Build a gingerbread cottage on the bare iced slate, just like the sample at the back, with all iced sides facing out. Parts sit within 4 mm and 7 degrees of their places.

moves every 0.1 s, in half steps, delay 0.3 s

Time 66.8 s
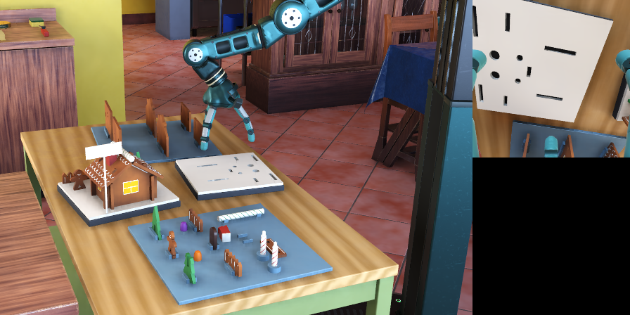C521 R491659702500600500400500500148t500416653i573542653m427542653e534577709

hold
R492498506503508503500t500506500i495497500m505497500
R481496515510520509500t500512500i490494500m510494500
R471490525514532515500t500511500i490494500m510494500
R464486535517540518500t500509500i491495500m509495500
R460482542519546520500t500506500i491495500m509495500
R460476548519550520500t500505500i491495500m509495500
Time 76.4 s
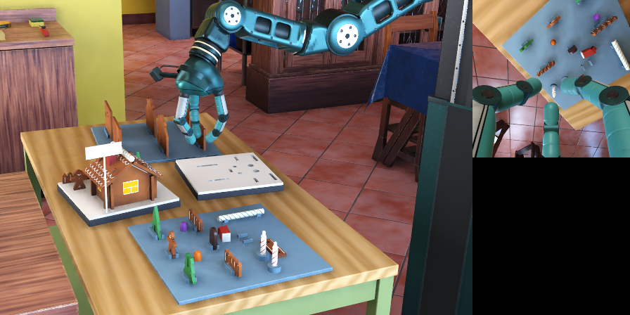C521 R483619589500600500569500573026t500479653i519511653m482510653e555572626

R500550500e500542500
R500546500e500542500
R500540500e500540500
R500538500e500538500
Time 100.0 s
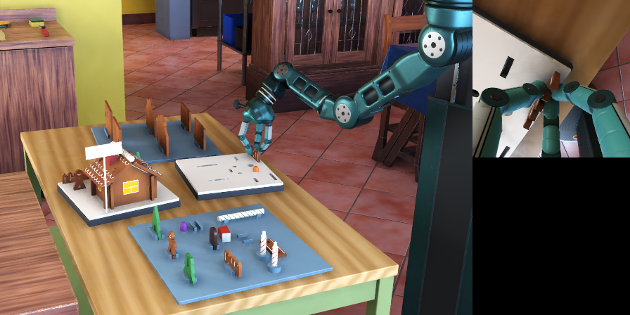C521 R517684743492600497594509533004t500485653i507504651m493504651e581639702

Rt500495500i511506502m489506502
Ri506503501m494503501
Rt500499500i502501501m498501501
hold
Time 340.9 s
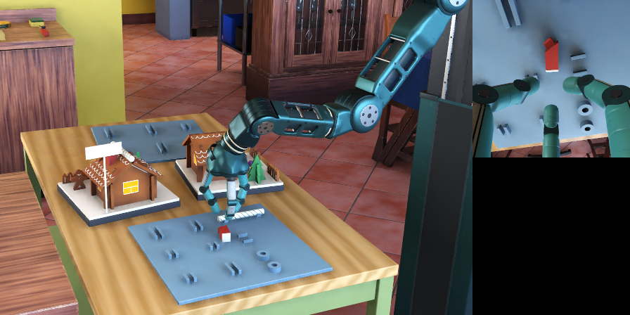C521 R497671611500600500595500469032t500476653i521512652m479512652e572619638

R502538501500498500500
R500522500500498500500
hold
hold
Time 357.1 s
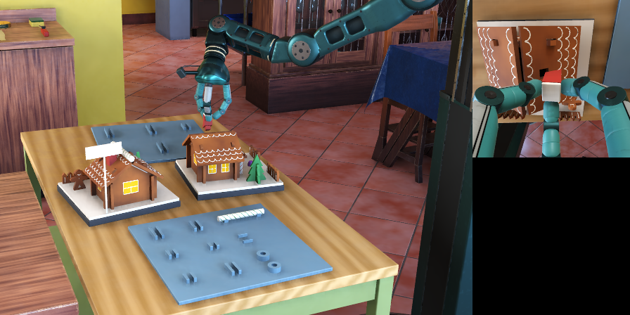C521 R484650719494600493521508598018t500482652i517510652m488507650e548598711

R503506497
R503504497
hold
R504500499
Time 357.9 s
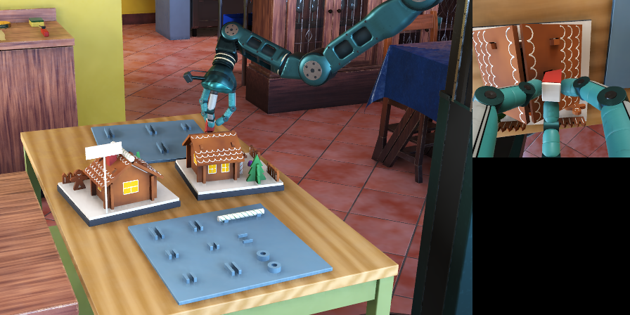C521 R486653717486599499524504597018t500482652i517510652m488507650e556610706

R489504503488490479500
R493506502490494484500
R499508498
R501506496
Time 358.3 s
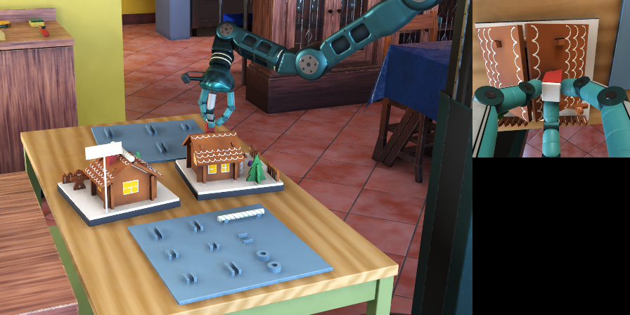C521 R485653717494600494521507597018t500482652i517510652m488507650e553607707

hold
hold
hold
Rt500503499i496497498
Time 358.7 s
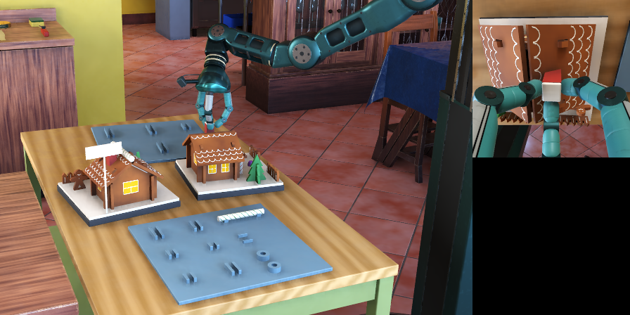C521 R485655716498600491520509598018t500482652i517510653m488507650e549600710

Rt500501500i499499500
Rt500499500i501500500
Rt500499500i501501500m499501500
Rt500498499i502501499m498501500
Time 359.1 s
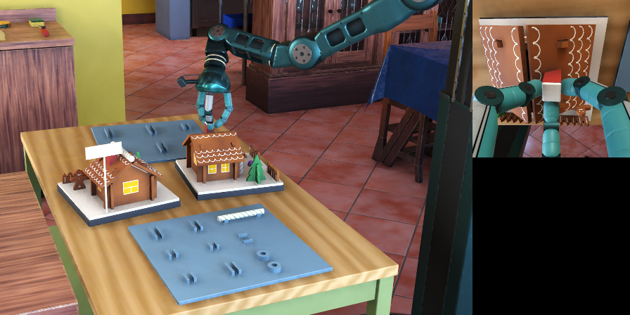C521 R485655716498600491520509598018t500482652i517510653m488507650e549600710

Rt500498499m497502500
Rt500498500i502501500m497502500
hold
Rm497501500
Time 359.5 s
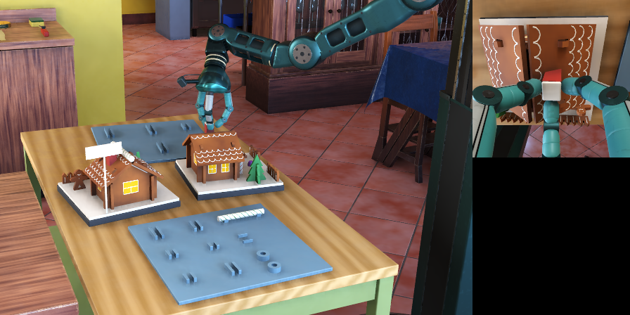C521 R485655716498600491520509598022t500480652i519511652m487508650e549600710

Rt500499500m497502501
Rt500499500m497502502
Rm497502502
hold
R500496500t500497501i502501500m496502501
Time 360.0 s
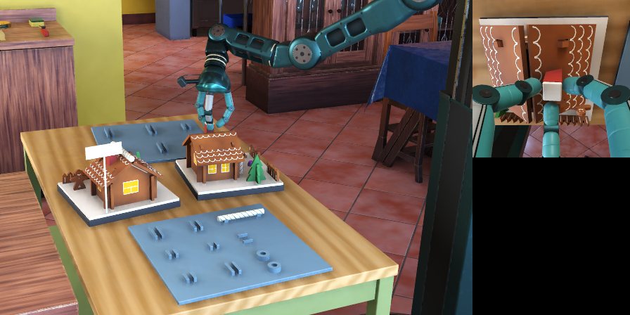C521 R485655716498600491520509598027t500478652i520512653m483510651e549600710

R504480501t500491500i507504500m492505500
R508458502t500486500i512507500m488507500
R503444503500506506500t500483500i515509500m485509500
R493438502500512513500t500482500i516509500m484509500
R491444501500512513500t500482500i516509500m483510500
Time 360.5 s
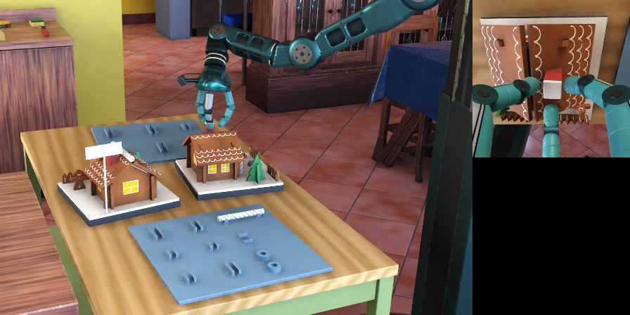C521 R485653716498600491520509598035t500474653i522513653m478513653e549600710

R491458501499510510500t500482500i516509500m483510500
R494478500t500482500i517510500m483510500
R496494501499502502500t500482500i517510500m483510500
Rt500483500i517510500m484509500
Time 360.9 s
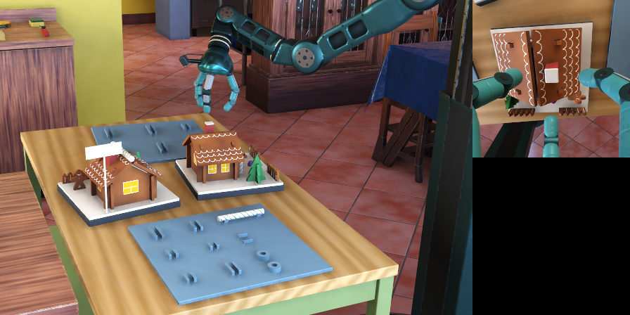C521 R484640717490599492526510596076t500453653i540523653m460523653e551603710

R500500500t500482500i516509499m484509499
Rt500483498i516509497m485509497
Rm489506498
Rt500496499
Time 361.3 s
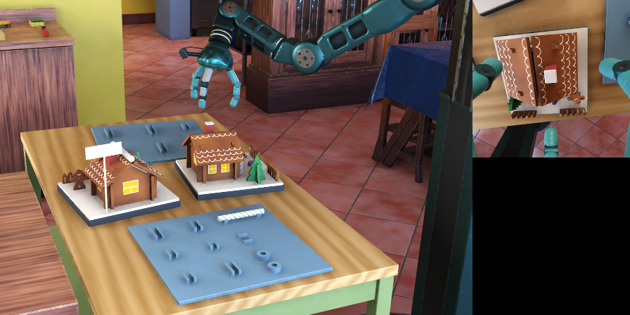C521 R483638717488599492528512595123t500430653i560535653m440535653e551603710

Rt500497499
hold
Rt500499500
B498500502
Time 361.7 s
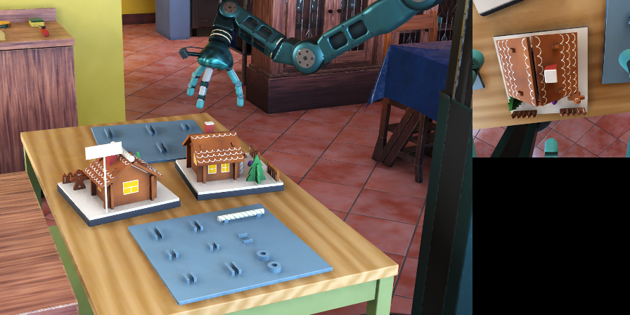C521 R483637717488599492528512595148t500414651i575543651m425544651e551603710

B489500508
B474500519
B459499531
R513492500 B450498540
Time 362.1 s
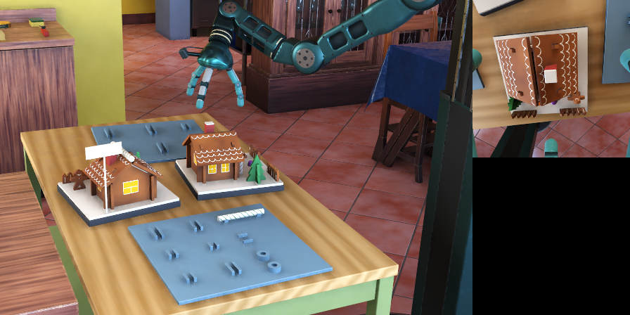C521 R483637717488599492528512595148t500412651i576544651m424544651e551603710

B447498541
B450498536
B459499530
B473499520
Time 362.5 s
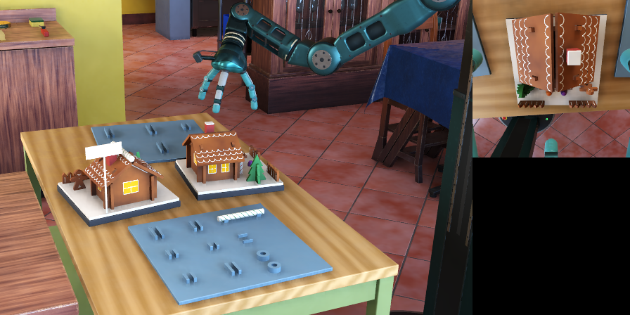C521 R496638709489599491520511597148t500413651i576544650m424544651e565603708

R492506500 B489499510
B507500507
R492504498 B524500513
B539500523
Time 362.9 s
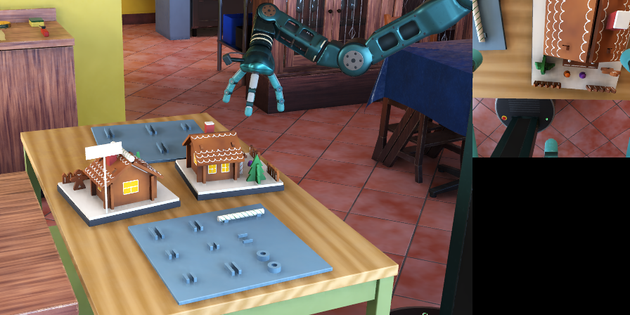C521 R513637702489599490511512599148t500413651i576544650m424544651e580603706

B548501531
R494504494 B553501537
B551501536
B544501531
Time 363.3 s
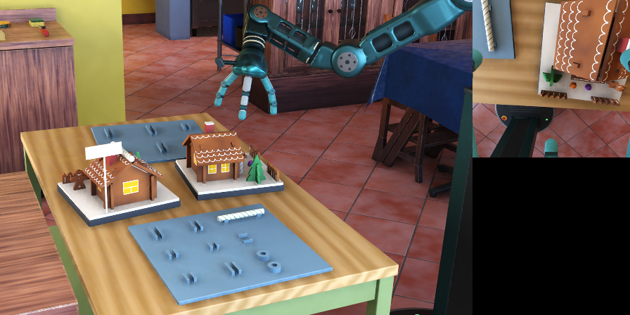C521 R505637692489599489507512599148t500413651i576544650m424544651e572603699

B531500523
B516500511
R508496509
hold
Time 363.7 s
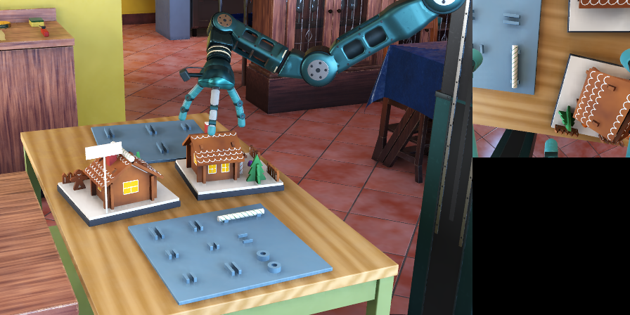C521 R485638664491599488496511599148t500413651i576544650m424544651e552603679

hold
hold
hold
hold
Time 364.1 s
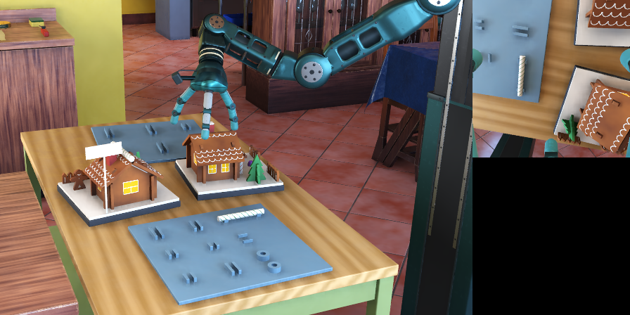C521 R483637659491599488494511599148t500413651i576544650m424544651e549603675

hold
hold
R514524496504508501500
R527552487510520503500
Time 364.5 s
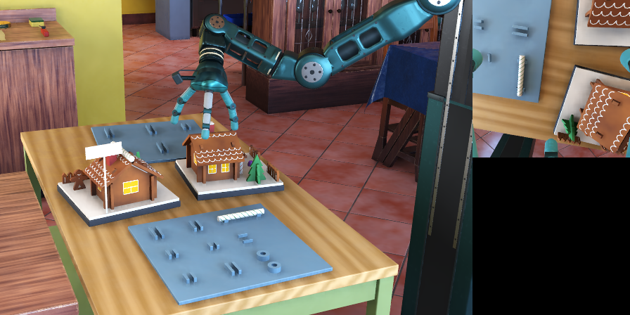C521 R482638659491599488494511599148t500413651i576544650m424544651e549603675

R537576480517534507500
R545588476522544509500
R551594478524548510500
R551594478526550510500
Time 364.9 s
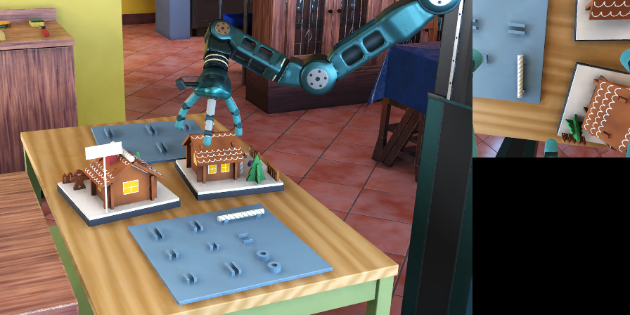C521 R485643658490599492501508600148t500413651i576544650m424544651e554609673

R548594479524548510500
R544588480522544509500
R534568485517530507500
R524546491509516505500
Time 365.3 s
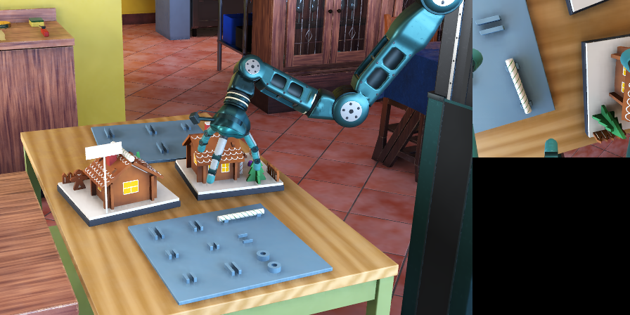C521 R496663654484598515536492593148t500413651i576544650m424544651e574626664

R512524495504508501500
R504508499
hold
hold
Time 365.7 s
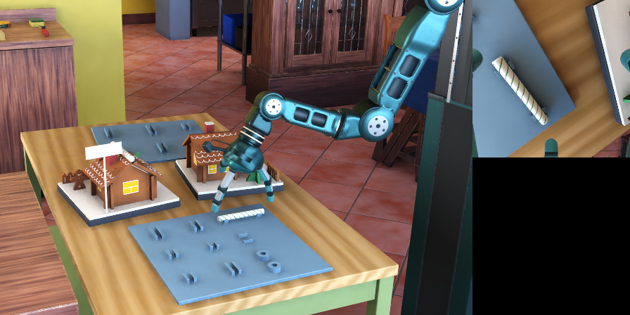C521 R503678651485594530558483580148t500413651i576544650m424544651e586632660

R497514503
R496526507
R495528509
R495524509499500502500
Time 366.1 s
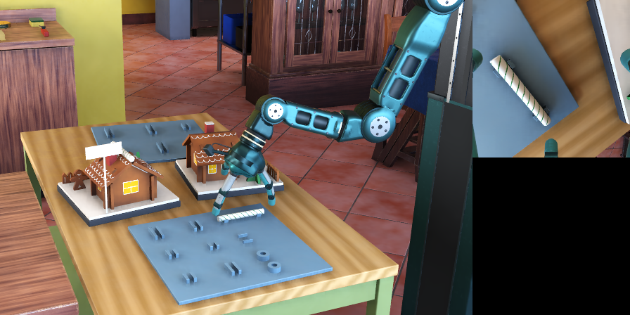C521 R504679651486594531559483579148t500413651i576544650m424544651e586632660

hold
hold
hold
hold
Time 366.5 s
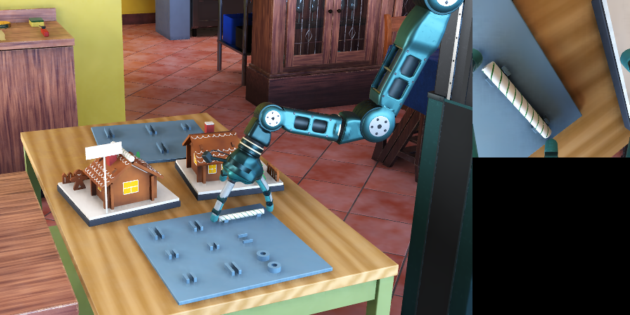C521 R503685653485594531559483579148t500413651i576544650m424544651e586632661

Rt500505501i499499501m504498501
Rt500510501i494496502m509495501
Rt500513501i490494502m511494501
Rt500507500m505497500
Rt500497500m500500501
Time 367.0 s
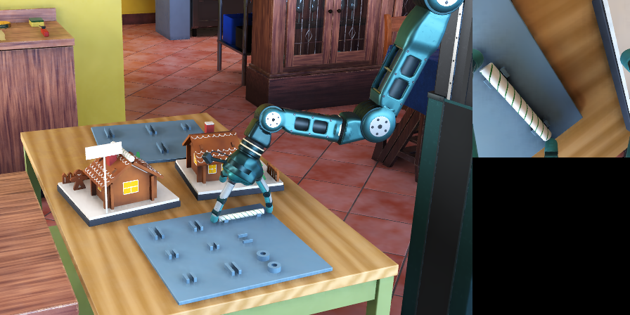C521 R503685653485594531559483579148t500415652i575544651m426543652e587632661

R500500500t500499502m505497502
Rt500503502i495497502m510494503
Rt500508503i492495503m513492503
Rt500509502m510494502
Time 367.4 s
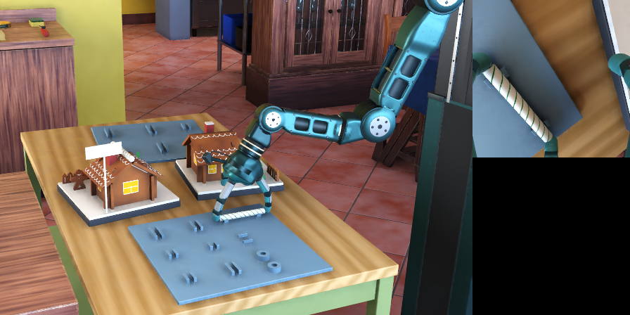C521 R503685653485594531559483579141t500420652i566538653m430540652e587632661

Rt500509502i494497501m510494502
Rm510494502
Rm511493502
Rm511493502
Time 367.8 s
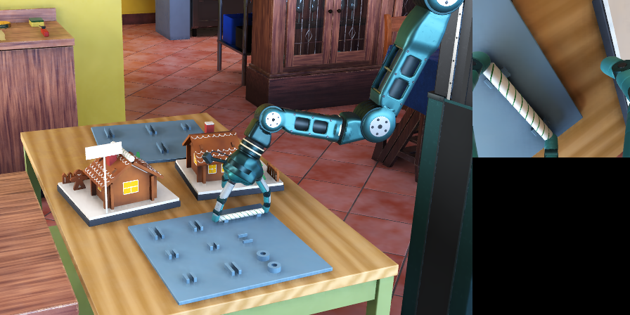C521 R503685653485594531559484579133t500420653i559534655m433538653e587632661

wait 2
R500482500
R499464504
R493450517500502500500
R489446536
